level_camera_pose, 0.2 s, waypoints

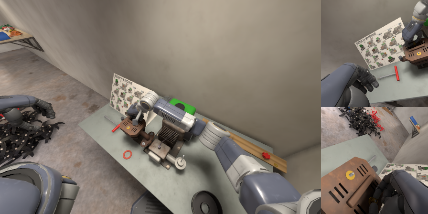R -144 536 396, 7 99 13, -92 1 38, 2, tips 17 34 106, 18 59 108, 6 44 73, -10 40 65, -21 39 59. L -411 309 218, 1 100 0, -25 0 -97, 35, tips 15 -22 124, 21 -72 126, 4 -72 125, -13 -73 121, -28 -74 110. Base. Head 5 47. Camera 721, 0 73 68, 100 0 0
R464634349507599513408501538002t500500500i500500500m500500500r500500500l500500500 L397577305501600500475500403035t500500500i500500500m500500500r500500500l500500500 B500500500 E500500

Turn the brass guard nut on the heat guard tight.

R464634349501599514400500504000t500500499i500500499m500500501r500500501l500500501 Lt500500501l499501500
